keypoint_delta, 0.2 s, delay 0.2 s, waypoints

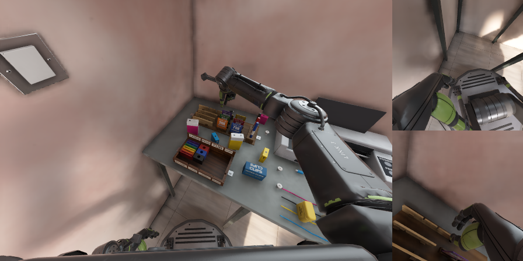R 150 440 602, -1 100 -1, 46 2 89, 14, tips 15 32 125, 24 61 125, 6 61 126, -10 40 66, -21 39 60. L -189 787 3, 56 74 -38, 11 -52 -85, 96, tips 15 12 123, 21 -106 124, 4 -106 125, -13 -107 122, -28 -104 102. Base. Head -2 48. Camera 1343, 0 74 67, 100 0 0

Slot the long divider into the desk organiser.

R499521502502501504501500504t500500500i500500500m500500500r500500500l499500500 L500500500500500500500500500 B500500500
